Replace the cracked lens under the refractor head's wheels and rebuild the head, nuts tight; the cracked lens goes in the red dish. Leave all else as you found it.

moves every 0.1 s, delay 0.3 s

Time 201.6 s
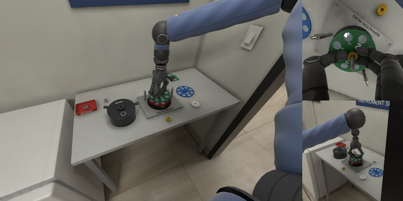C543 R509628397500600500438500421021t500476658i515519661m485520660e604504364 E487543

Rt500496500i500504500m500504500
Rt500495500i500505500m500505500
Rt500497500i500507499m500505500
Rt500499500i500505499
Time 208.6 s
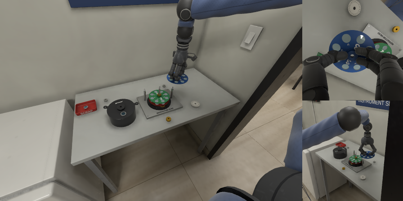C543 R533606412501600501438501421020t500476659i515516661m485521660e619495351 E487543

R458495473e478496510
R469500480e484500509
R480505487e490504508
R491504493e497505505
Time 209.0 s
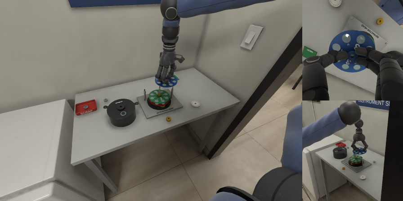C543 R514603400501600500438501421020t500476659i515516661m485521660e609491355 E487543

R498501497e501504502
hold
hold
R499505498
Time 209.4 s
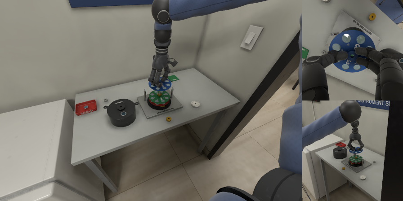C543 R509605397500600500438500421020t500476659i515516661m485521660e606492357 E487543

R499512498
R499514498
R499512499
R499512499
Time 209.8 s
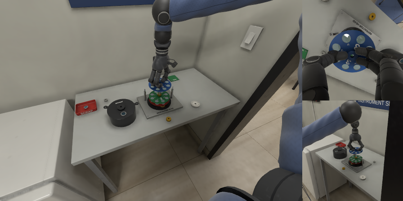C543 R509608397500600500438500421020t500476659i515516661m485521660e606494358 E487543

R499513498
R499519498e499511506
R500524499e499513507
R499520499e499512506
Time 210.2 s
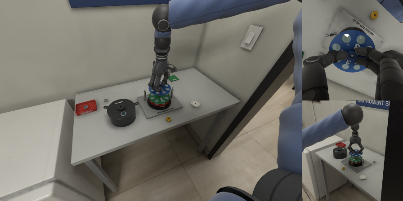C543 R509615397500600500438500421020t500476659i515516661m485521660e606497360 E487543

R499512499t500513494i500488494m500488494
R499505499t500505498i500496498m500496498
R499501499t500499500i500501500m500501500
Rt500498500i500502500m500502500
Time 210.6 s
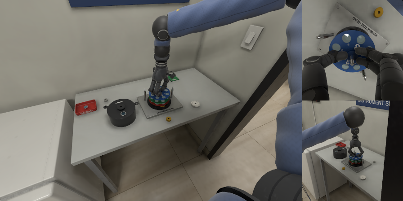C543 R509623397500600500438500421020t500476659i515515661m485521660e605501362 E487543

Rt500496500i500504500m500504500
Rt500495500i500505500m500505500
Ri500510500
Rt500499500i500508499
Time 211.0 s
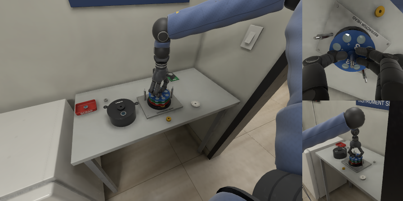C543 R509624397500600500438500421025t500473659i515518661m485523660e605501362 E487543

Rt500501500
hold
R500493498t500495500i500506500m500506500
R500483499i500506500
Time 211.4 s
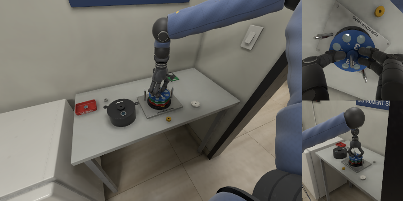C543 R509624397500600500438500421033t500471659i515526660m485526660e605501362 E487543

R499469499
R497458498e501480489
R491452495m500501500e496475488
R483453491e490476491
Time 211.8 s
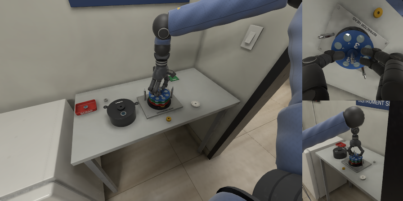C543 R509615396500600500438500421043t500466659i515532660m485532660e606498360 E487543

R472464486e481482498
R462482481e472489506
R456500478e466497512
R455512477e465503515
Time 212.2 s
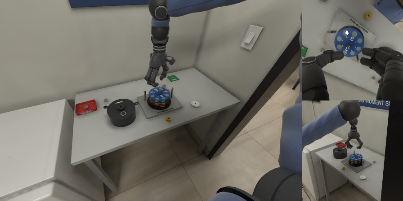C543 R502599393500600500438500421044t500466659i515532660m485532660e601488356 E487543

R457519477e465508517
R458523477e465511517
R460525477e465514517
R459525478e464515516
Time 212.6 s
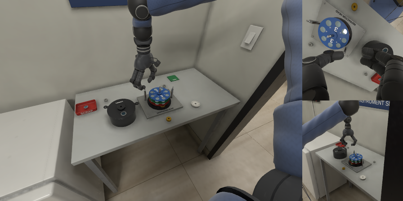C543 R481604383501600500438501421044t500466659i515532660m485532660e585487362 E487543

R459524479e463515515
R461524479e463515513
R467521481
R476515486
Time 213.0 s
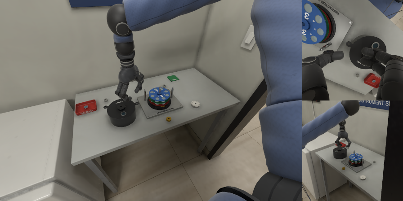C543 R466614375501600500438500421044t500466659i515532660m485532660e567492369 E487543

R485508492
R493503495
R497501497
hold
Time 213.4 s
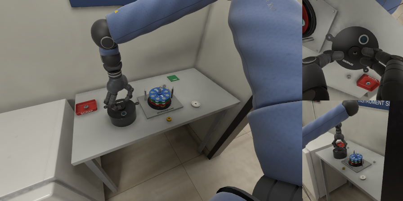C543 R455622369501600500438500421044t500466659i515532660m485532660e556496372 E487543

hold
hold
R499504499500499500500
R499509498
R499511498500499500500
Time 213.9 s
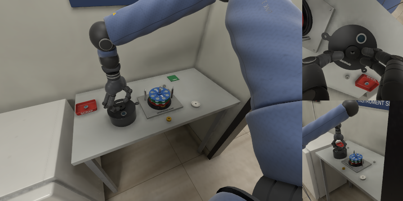C543 R454622369500600500438500421044t500466659i515532660m485532660e555497372 E487543

R499509498
R499505498500499500500
hold
hold
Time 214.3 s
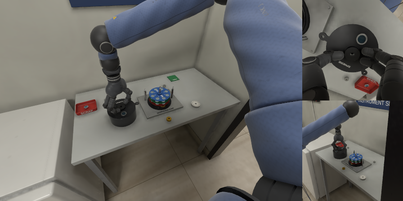C543 R454626369500600500439500421044t500466659i515532660m485532660e554500374 E487543

Rt500502500i500496500m500496500
Rt500498500i500495500m500495500
Ri500495500m500495500
Rt500498500i500495500m500495500
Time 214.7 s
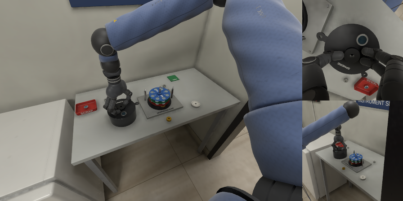C543 R454627368500600499440500420044t500466659i515532660m485532660e554500374 E487543

Ri500495500m500495500
Ri500495500m500500499
Ri500495500m500501500
Rt500500501i500499500m500499500
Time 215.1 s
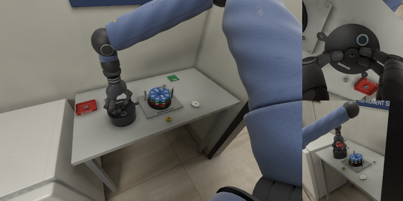C543 R454627368500600499440500420039t500464659i515525660m485525660e554500374 E487543

Rt500505499i500498498m500495499
Rt500508498i500496498m500493498
Rt500506498i500496498m500495498
Rt500506498i500496498m500495498
Rt500507498i500495498m500494498
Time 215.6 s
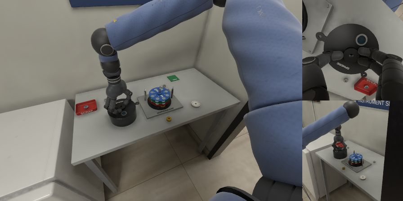C543 R454627368500600500440500420035t500466659i515523660m485524660e554500374 E487543

Ri500494497m500494497
Rt500507497i500494498m500493497
R500497499
R500492499e502494497
R500483499t500508497
R501470500t500509496i500493497m500492497
R505459502t500510495i500492496m500491496
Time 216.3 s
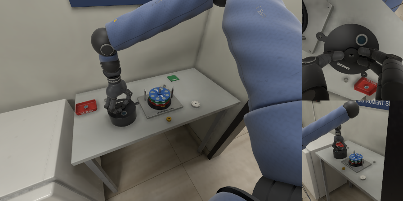C543 R454625368500600499440500420035t500466659i515523660m485524660e554499373 E487543

R513455506t500511495i500491496
R522456511500501500500e529477485
R530461516t500510496e534480485
R535466518e537486486
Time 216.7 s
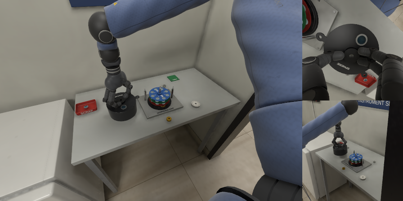C543 R458610370500600500440500420034t500467658i515523660m485524660e561490369 E487543

R539472520e537488485
R540475521e533478477
R541478521e531479477
R542479521501501499500e533489482
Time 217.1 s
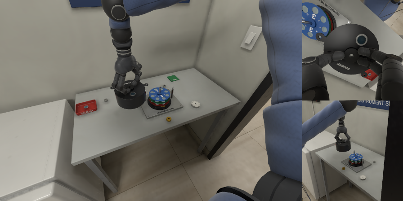C543 R473596378499600499439499421034t500467658i515523660m485524660e577483361 E487543

R544481522e534496485
R544482522e532499486
R543486522e529501488
R540491520e525503491
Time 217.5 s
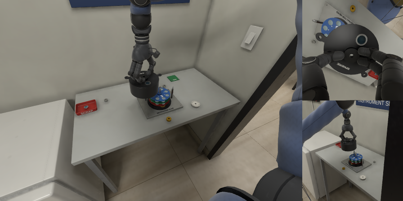C543 R492588388499600500439499421034t500467658i515523660m485524660e593476352 E487543

R527503513e517507497
R512512505e507510504
R503510501e501507505
Re500503502
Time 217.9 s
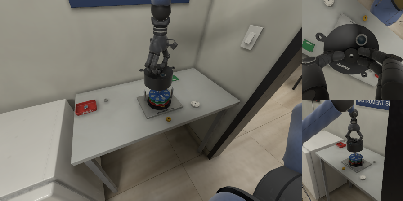C543 R508585397499600500439499421034t500467658i515523660m485524660e604478348 E487543

R499498498
hold
R499499498500501500500
R498506497500502500500
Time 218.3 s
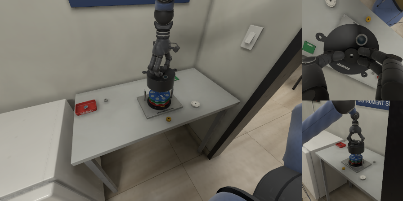C543 R509588397500600500439500421034t500467658i515523660m485524660e604479348 E487543

R498512497500503500500
R498513497
R499511498
R499513498
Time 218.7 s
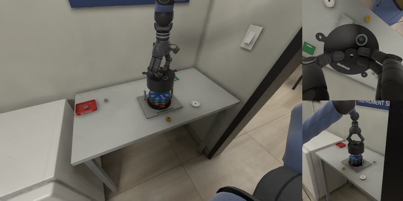C543 R509592396500600500436500423034t500467658i515523660m485524660e604481350 E487543

R499518498e499509507
R499524499e499512509
R500528499e499516511
R500526499e500516510
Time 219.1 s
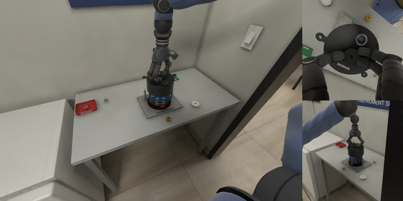C543 R509600396500600500436500423034t500467658i515523660m485524660e604484352 E487543

R500520498
R499516498
R499515498
R499514498
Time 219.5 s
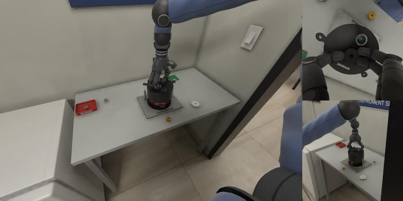C543 R509611396500600500436500423034t500467658i515523660m485524660e604490356 E487543

R500512499
R500509499
R499508498t500508497i500493497m500493497
R499505498t500503499i500497499m500497499
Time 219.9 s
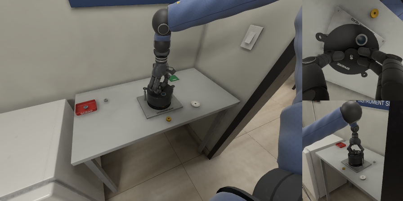C543 R509618396500600500436500423034t500467658i515523660m485524660e604494359 E487543

Rt500499501i500501500m500501500e498500501
Rt500499502i500502500m500502500
Rt500499503i500503500m500502500
R500499499i500502500
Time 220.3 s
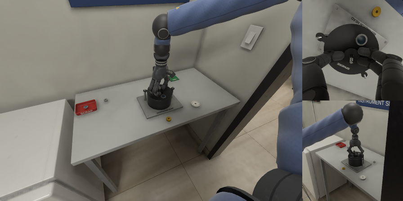C543 R509621396500600500436500423036t500466659i515523660m485525660e603495360 E487543

hold
hold
hold
R499489499500497500500t500503497m500499500
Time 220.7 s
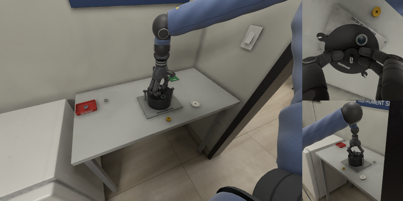C543 R509620396500600500436500423039t500465661i515526660m485527660e603495360 E487543

R499477499500492500500
R499463499500480500500
R500455502500468499500t500505499e498474484
R502457512500463499500t500504499i500498499m500498499e495473484
R504465522500462500500t500503500i500499500m500499500e493479489
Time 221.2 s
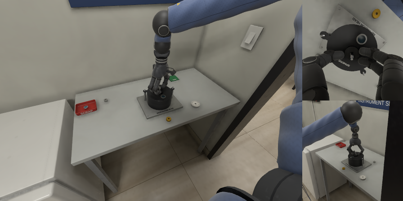C543 R509614396499600500444500417036t500467659i515526660m485526660e604490356 E487543

R507487532499462500500t500503499i500497499m500497499e491491499
R510509538500462499500t500501500i500501500m500501500e488503508
R510526538500461499500t500502500e486510513
R509532535501460500500t500501501e486512514
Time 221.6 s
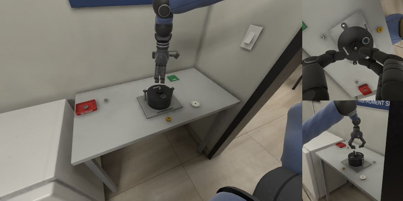C543 R510598404499600500496500400031t500471658i515525660m485525660e601481352 E487543

R509534533501460500500e486513515
R509536532501460500500e484514516
R508536532501460500500e482515516
R508537532501460500500
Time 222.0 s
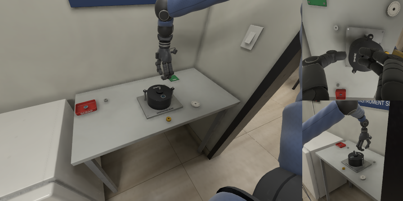C543 R515609420500600499553499415030t500473658i515526660m485526660e594484357 E487543

R507536530501461500500e491530520
R507536527501463501500e504545523
R505532518501471501500e509545520
R503525509501480500500e508536514
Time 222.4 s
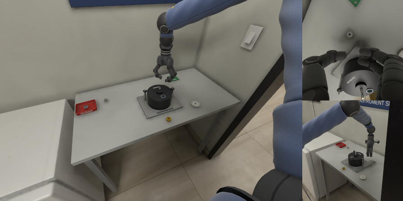C543 R519627437500600499595499468030t500473659i515526660m485526660e587492364 E487543

R500514502501488500500e506525509
R499506499501495500500e505518506
Re503511504
hold
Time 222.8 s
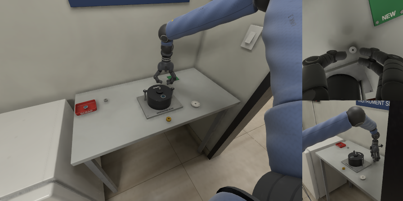C543 R521638442500600499600500499030t500473659i515526660m485526660e590506370 E487543

hold
R500505500t500502500i500499500m500499500e500511504
R501510500t500502499e502518506
R501512500t500504498i500497499m500497499e503520506
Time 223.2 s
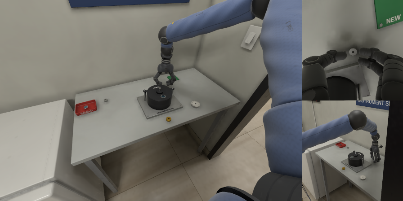C543 R521639442500600500600500501030t500473659i515526660m485526660e592509370 E487543

R500510499t500501499i500499500m500499500e501517506
R500506498t500503499i500497499m500497499e501512504
Rt500498501i500501501m500501501
Rt500501500i500498500m500498500
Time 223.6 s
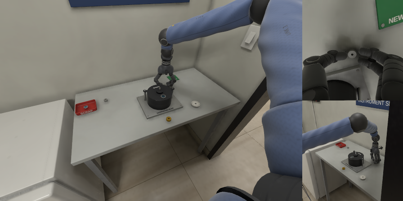C543 R521643443500600500600500501026t500476658i515524659m485524659e593514372 E487543

Rt500502501i500497501m500497501
Rt500504501i500496501m500496501
Rt500504501i500496501m500496501
Rt500503500i500495500m500495500
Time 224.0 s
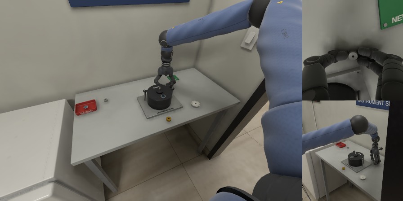C543 R521645443500600500600500501024t500476658i515523660m485523660e594515372 E487543

Rt500503500i500494500m500495500
Rt500498500i500498500m500499500
Rt500502498i500498498m500498498
Rt500505496i500496497m500496497
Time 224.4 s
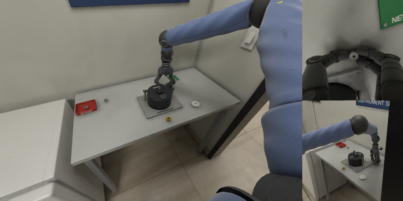C543 R521645443500600500600500501015t500480659i515518661m485518661e594515372 E487543

Rt500509495i500495496m500494496
R499498499t500507496
Rt500507498i500494498m500493498
Rt500507498
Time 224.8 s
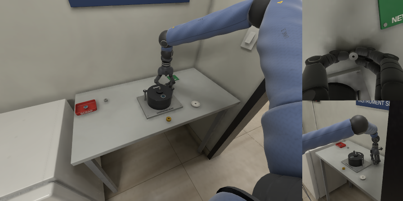C543 R521645443500600500600500501014t500480658i515517660m485517660e594515372 E487543

hold
R499497499500499500500t500507497
R499492499500498500500e502507502
R500485498500496500500e506508501
